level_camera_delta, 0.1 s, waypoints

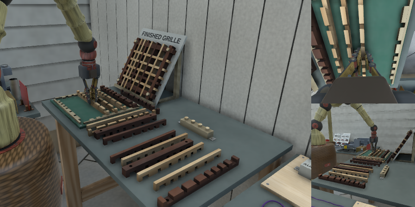R -310 494 1215, -1 100 0, -78 -1 -62, 12. Base. Camera 1386, 1 39 92, 100 -2 0

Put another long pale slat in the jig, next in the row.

R500500500500500500506 B500501500
